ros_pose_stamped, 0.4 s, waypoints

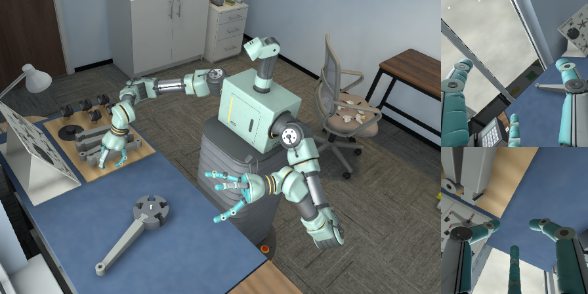R 554 -288 108, 34 -5 -94, 2 100 -5, 57, tips 0 -36 147, 32 18 147, -31 18 147. L 477 248 367, 88 -47 -8, -47 -88 -4, 142, tips 0 82 147, 71 -41 147, -71 -41 147. Base. Camera 1009 708 1172, -56 -50 -66, -73 67 12
right_pose: {position: {x: 0.5535, y: -0.2879, z: 0.1080}, orientation: {x: 0.008, y: 0.985, z: -0.024, w: 0.172}}
right_gripper: {position: 0.0565}
right_thumb: {thumb_x: 0.0000, thumb_y: -0.0359, thumb_z: 0.1469}
right_index: {index_x: 0.0315, index_y: 0.0183, index_z: 0.1470}
right_middle: {middle_x: -0.0314, middle_y: 0.0184, middle_z: 0.1466}
left_pose: {position: {x: 0.4770, y: 0.2479, z: 0.3668}, orientation: {x: 0.708, y: -0.192, z: 0.662, w: 0.152}}
left_gripper: {position: 0.1421}
left_thumb: {thumb_x: 0.0000, thumb_y: 0.0820, thumb_z: 0.1466}
left_index: {index_x: 0.0711, index_y: -0.0410, index_z: 0.1465}
left_middle: {middle_x: -0.0710, middle_y: -0.0410, middle_z: 0.1466}
base: {forward: 0.0000, left: 0.0000, turn_left: 0.000}

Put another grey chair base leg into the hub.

right_pose: {position: {x: 0.5538, y: -0.2871, z: 0.1078}, orientation: {x: 0.008, y: 0.985, z: -0.025, w: 0.172}}
right_gripper: {position: 0.0561}
right_thumb: {thumb_x: 0.0000, thumb_y: -0.0358, thumb_z: 0.1469}
right_index: {index_x: 0.0313, index_y: 0.0181, index_z: 0.1469}
right_middle: {middle_x: -0.0317, middle_y: 0.0188, middle_z: 0.1465}
left_pose: {position: {x: 0.4771, y: 0.2490, z: 0.3664}, orientation: {x: 0.708, y: -0.191, z: 0.662, w: 0.153}}
left_middle: {middle_x: -0.0711, middle_y: -0.0410, middle_z: 0.1465}
base: {forward: -0.0002, left: 0.0000, turn_left: -0.025}
